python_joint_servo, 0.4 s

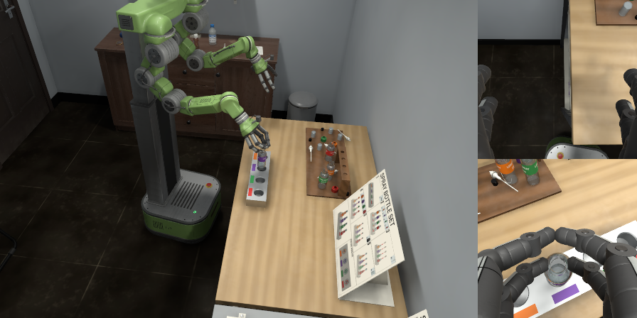R joints 11 -34 75 72 20 -77 114, 592 -304 173, 72 -17 -68, -23 -97 0, 0, tips 18 -9 143, 18 5 142, -18 17 146, -18 -16 146. L joints 0 -50 84 88 28 -105 131, 498 218 204, 58 9 -81, 15 -99 0, 126, tips 18 74 147, 18 -74 147, -18 -74 147, -18 74 147. Torso joints 765. Base. Camera 862 -1643 1254, -21 73 -65, 96 29 2
right.servo_j([0.190, -0.600, 1.311, 1.258, 0.344, -1.345, 1.997])
right.gripper.move(0.000)
right.move_thumb(0.018, -0.009, 0.143)
right.move_index(0.018, 0.005, 0.142)
right.move_middle(-0.018, 0.017, 0.146)
right.move_ring(-0.018, -0.016, 0.146)
left.servo_j([-0.008, -0.879, 1.474, 1.542, 0.484, -1.836, 2.283])
left.gripper.move(0.126)
left.move_thumb(0.018, 0.074, 0.147)
left.move_index(0.018, -0.074, 0.147)
left.move_middle(-0.018, -0.074, 0.147)
left.move_ring(-0.018, 0.074, 0.147)
torso.move(0.765)
base.move(0.000, 0.000, 0.000)

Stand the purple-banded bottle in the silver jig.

right.servo_j([0.184, -0.606, 1.301, 1.265, 0.329, -1.326, 1.995])
right.move_thumb(0.018, -0.008, 0.142)
right.move_index(0.018, 0.003, 0.141)
right.move_middle(-0.018, 0.002, 0.141)
right.move_ring(-0.018, -0.002, 0.140)
